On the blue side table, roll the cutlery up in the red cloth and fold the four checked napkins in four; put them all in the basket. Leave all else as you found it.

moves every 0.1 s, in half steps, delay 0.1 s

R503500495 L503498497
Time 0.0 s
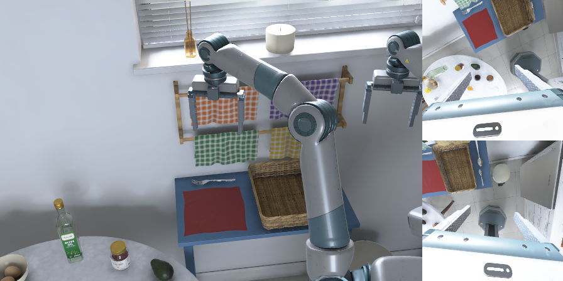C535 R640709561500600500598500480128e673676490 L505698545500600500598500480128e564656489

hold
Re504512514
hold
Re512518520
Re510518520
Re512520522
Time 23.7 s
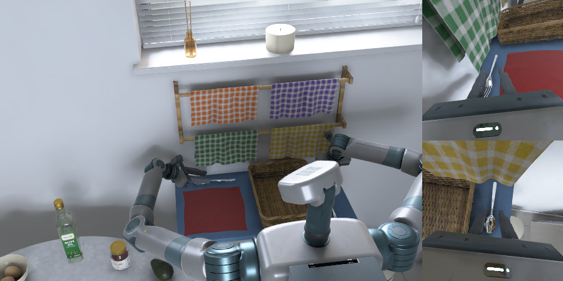C535 R616825636496591542600500510036e687758557 L490825640574553540539515409035e436791528

L501498498
hold
hold
L499498498
hold
hold
L499496498
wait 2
R500500500500500500497
R501504502
R501508502
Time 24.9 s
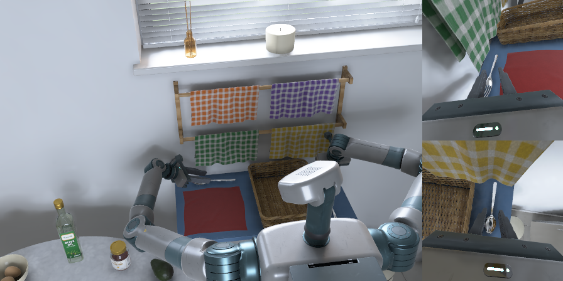C535 R616825636496591542600500510033e687758557 L490825640575553540539515409035e436791528

R501512504
R501512504
R499512504
R499512502
R499510502
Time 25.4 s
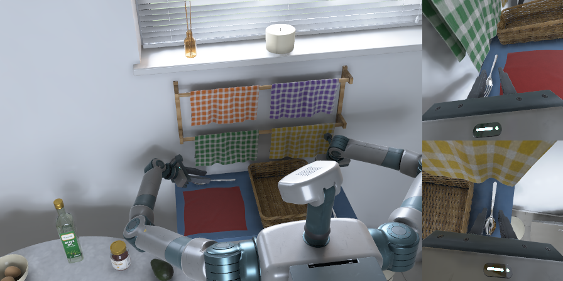C535 R616828638496591542600500510033e686759557 L490825640575553540539515409035e436791528

R501510504
R501510504500500500497
R501512504
R501512504
R501512504
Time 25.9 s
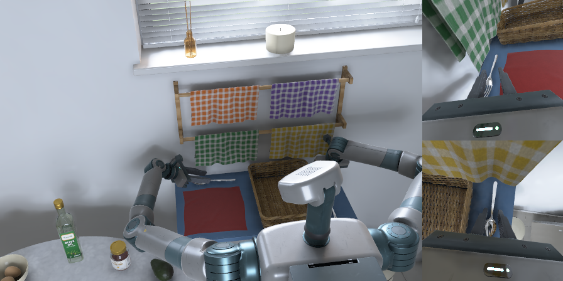C535 R616830638496591542600500510030e686761558 L490825640575553540539515409035e436791528

R499512504
R499512504
R501510502
R500510500
R500508500
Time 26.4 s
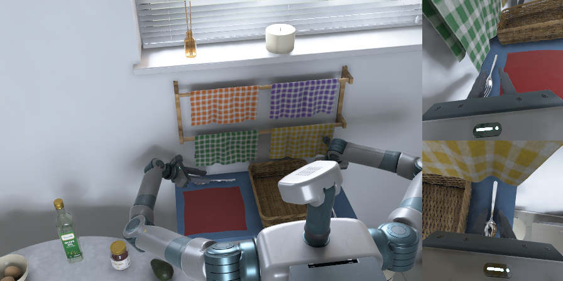C535 R616834640496591542600500510030e685762558 L490825640575553540539515409035e436791528

R499508498
R499506498
R499506498
R499506498
R501506498
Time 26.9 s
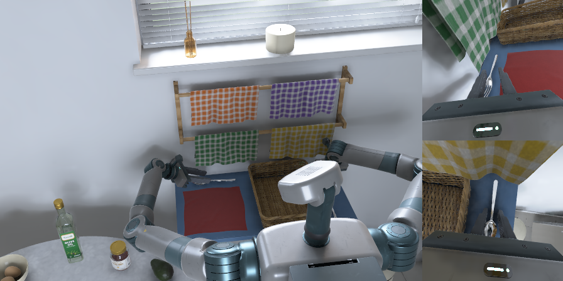C535 R616836640496591542600500510030e684763558 L490825640575553540539515409035e436791528

R501506498
R501506498
R501508498
R501498498
hold
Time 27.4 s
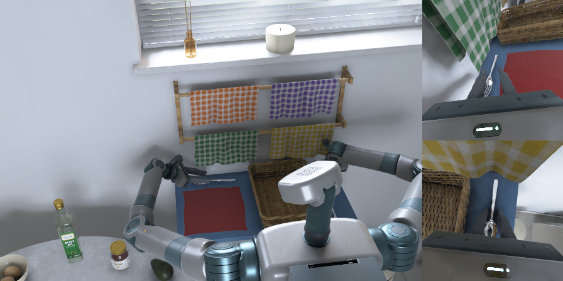C535 R616836640496591542600500510030e684764558 L489825640575553540539515409035e436791528

hold
hold
hold
hold
R500498500500500500497 L505500503500500500497
R500498500499500498494 L510504506
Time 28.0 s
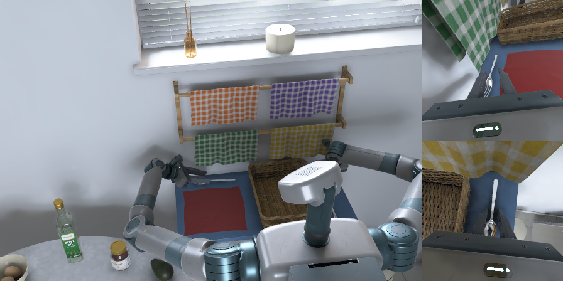C535 R616836640496591542600500510028e685764558 L490825640575553540539515409035e436791528

L518510512
R499496498502500499497 L521514515
L523516517
R501496498502500499495 L523516515
L520516511502500499497
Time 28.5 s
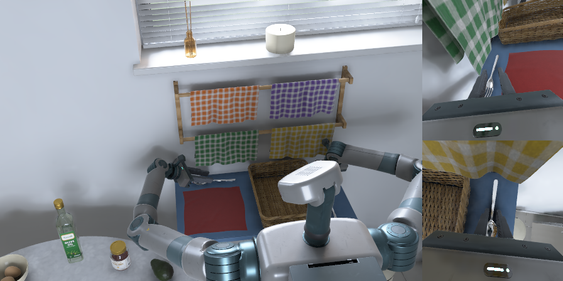C535 R616836640496591542600500510016e684764558 L493828643575553540538515409032e440792531

R499496498500500500493 L519516509
R499498498 L519518507
R499498498500500500492 L518518505
L516516504
L513512503
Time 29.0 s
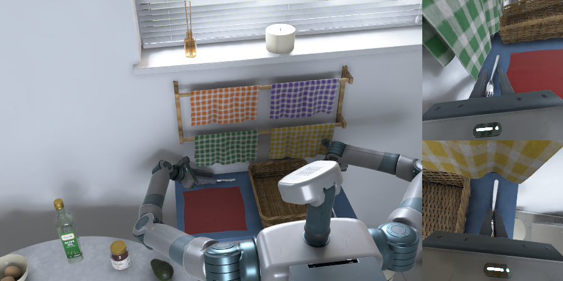C535 R616836640496591542600499510006e684764558 L497832646575553540539515409029e444794533

hold
L502502499
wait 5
L501498498500500500493
hold
hold
hold
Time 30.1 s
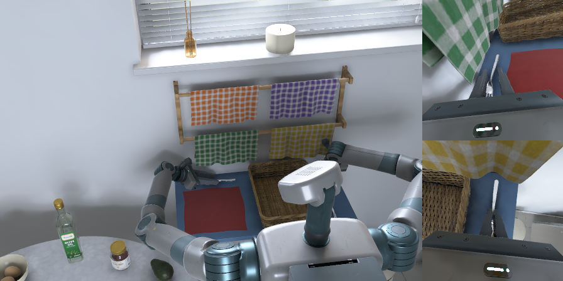C535 R616836640496591542600499510006e684764558 L498834646575553540539515409029e445795534

hold
hold
hold
hold
L499496498501500502493
hold
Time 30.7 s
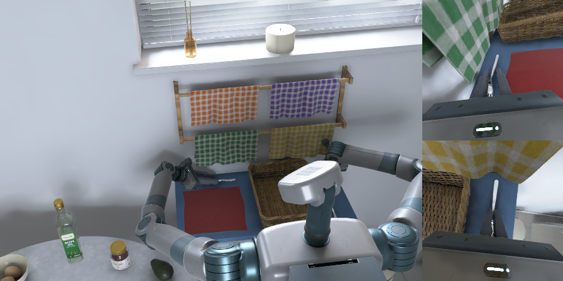C535 R616836640496591542600499510006e684764558 L498834646575553540538515409015e445795534

hold
L501498498500500500500
L501498498500500500494
hold
L501498498500500500495
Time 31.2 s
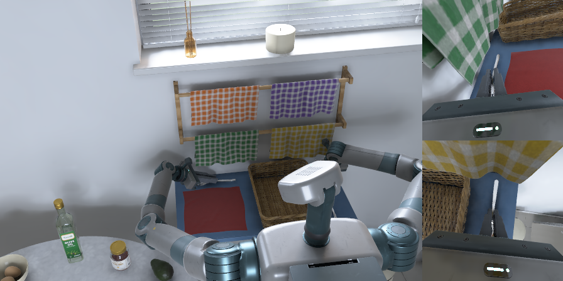C535 R616836640496591542600499510006e684764558 L498833646575553540538515409009e445794534

L501498498500500500495
hold
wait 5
R502488491 L499498496
R502478483 L497492497
R504462470501502502500 L494484491498500501500
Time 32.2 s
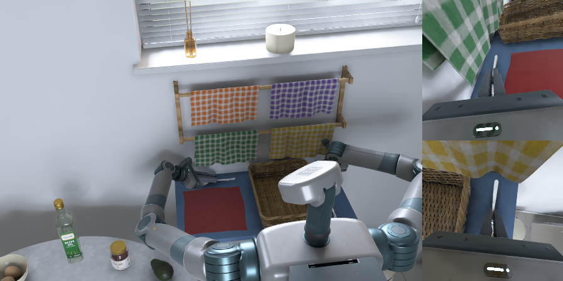C535 R616835639496591542600499510006e684764558 L498833646575553540538515409006e445794534

R503450458499500502500 L488480487
R503442449498498501500 L485474483500504500500
R502454460498496501500 L488480485500504500500
R500474477
hold
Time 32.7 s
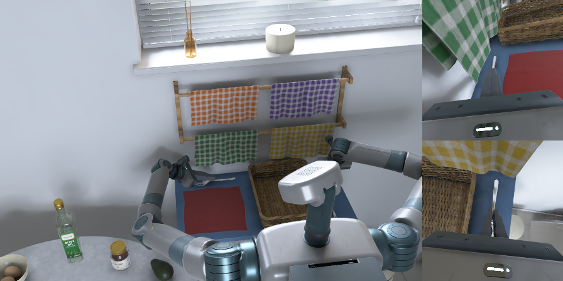C535 R616826631495591542599500511006e690759555 L496829644575553539537515408000e442793532

hold
R497482482500496500500 L501498498496500501508
R494462464500494500500 L501496498494502502515
R490438441502488499500 L502498499488502501500
R485426428500486500500 L502498501484504502510
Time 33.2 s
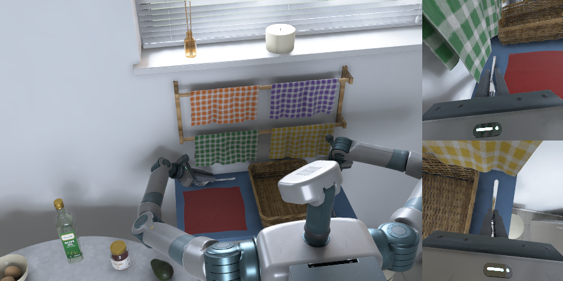C535 R615821627494591542599500514006e692757554 L496829644575555536536512408015e443791534

R477426423500482500500 L504500501482504503500
R469434430500480500500 L504498501482504503505
R463454441500478500500 L502498501484502502500
R456470454500474500500 L504498501488502501500
R447484465498468501500e489488511
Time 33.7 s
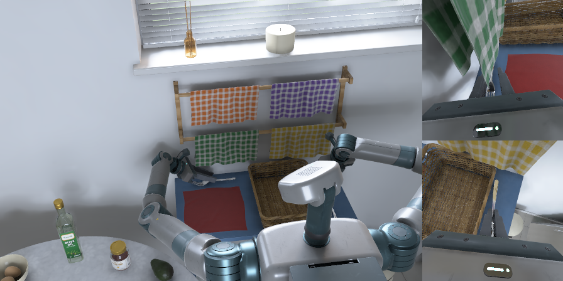C535 R609809613488590541596500528006e695752551 L496829645575560528534501406030e449786541

R438492471498462501500 L504502499
R431494473500460500500 L504502499
R425494475500458500500 L502502501
R418494474500458500500 L504502501
R412496474500458500500 L504502501
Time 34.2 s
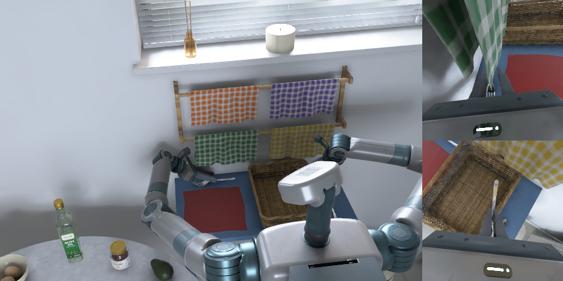C535 R595808608477591535584500555006e690751555 L497830645575560527533500406030e450786542

R406496476501460502500 L504504501
R403496477501460502500
R399496478501460502500e436498540 L502504499
R399496478500460500500 L504502499
R399496480500460500500 L504502499
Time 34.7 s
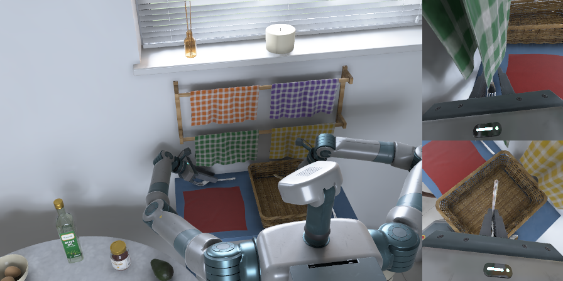C535 R574808603468591527564500577006e678751563 L498831646575560527534500406030e451786542

R399496480500460500500
R400498482501458502500 L501500498
R402498483501460502500
R402500483501462502500
R400504483502468501500 L503498497
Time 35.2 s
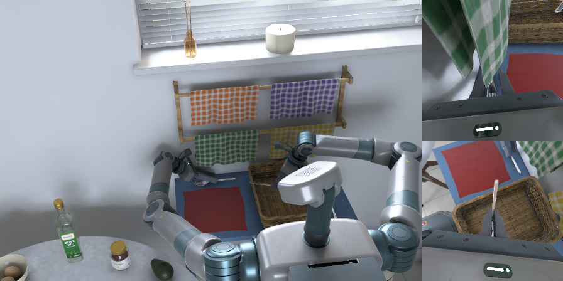C535 R553808600461591516539501592006e662752570 L498832646575560527534500406030e452787543

R396510483502470499500e408506527
R392518484502472499500
R390524484500472500500
R390530482501472502500
R392534484501472502500
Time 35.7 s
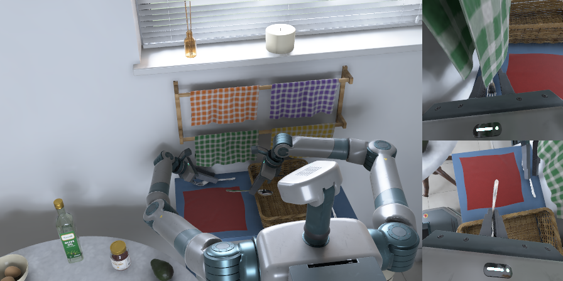C535 R532811597459591508520500598006e646754575 L498832646575560527534500406030e452786543

R396536484501472502500 L501496498
R405538486501472502500
R413540486501472502500e406530498
R428540488502474501500e420524497
R440542491502476499500
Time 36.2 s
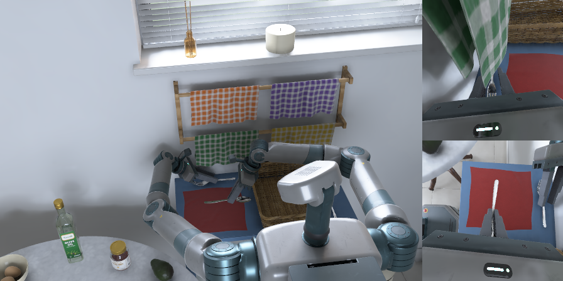C535 R510821595458591498497501600006e621761576 L498832646575560527533500406030e452786543

R453542494502484499500
R461542494
R469546494
R476548496501500502500
R484540496
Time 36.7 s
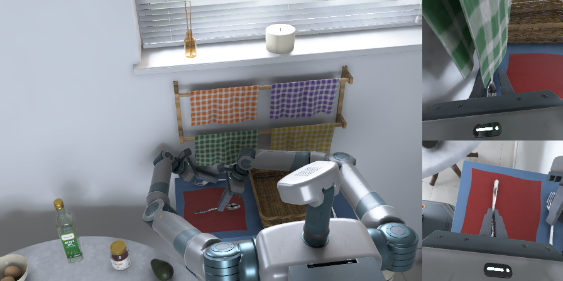C535 R501831594458591496490500600006e612767575 L498832646575560527533500406030e452787543

R493530498
R498516499
hold
R501500498
hold
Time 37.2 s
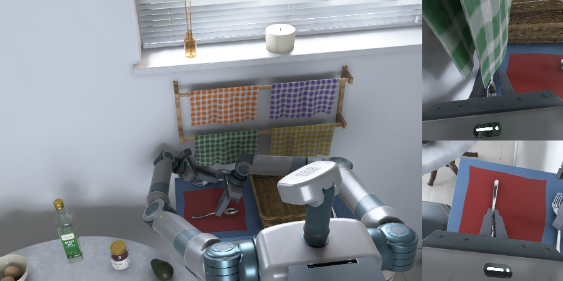C535 R499835594458590496490500600006e610770574 L498832646575560527533500406030e452786543

hold
hold
hold
R504496499 L505496497
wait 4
L501500496
L501502496
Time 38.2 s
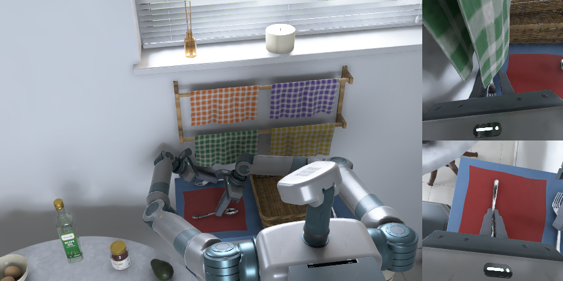C535 R500835594458590496490500600006e611770574 L498832646575560527533500406030e452787543

L501504496
L503506497
L503506497
L503506497
L501506498
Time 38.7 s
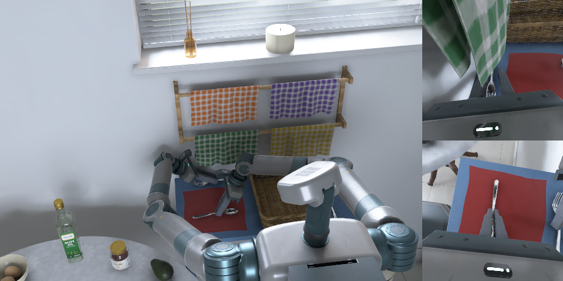C535 R500835594458590496490500600006e611770574 L498833646575560527533500406030e452787543

L501506498
L501506496
L501506496
L501504496
L501504498
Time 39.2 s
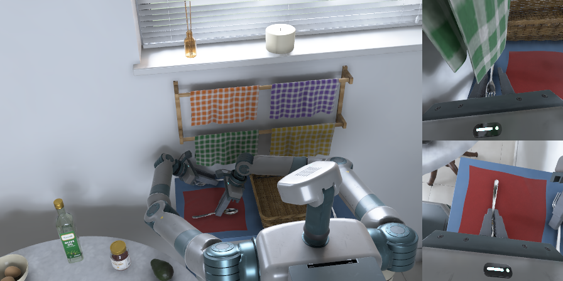C535 R500835594458590496490500600006e611770574 L498835646576560527533500406030e453788543

L501508498
L501498498
hold
hold
hold
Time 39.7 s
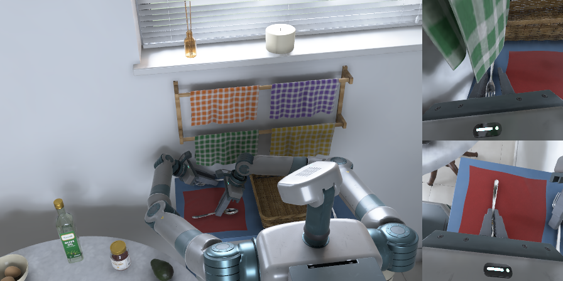C535 R500835594458590496490500600006e611770574 L498835646576560527533500406030e453788543

hold
hold
L501498498499500502493
R501500498 L501496498499500502485
L503496497
R503500497
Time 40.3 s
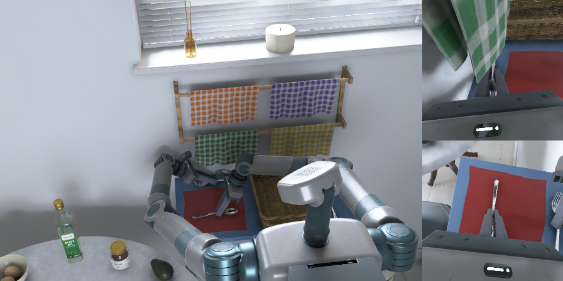C535 R500835594458590496490500600006e611770574 L498835646575561526533500406015e453788543

hold
hold
hold
R501498498500500500510 L501496498500500500494
R501498498500500500503
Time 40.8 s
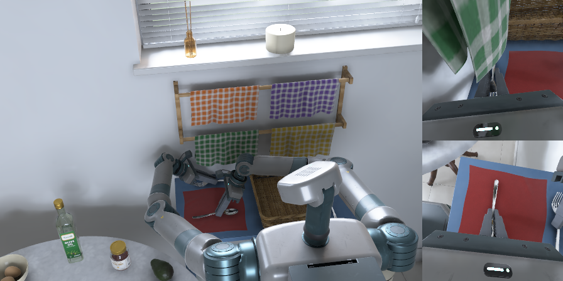C535 R500835594458590496490500600007e611770574 L498835646575561526533500406009e453788543

L503496497
hold
hold
hold
R501498498500500500508 L501498496501500502495
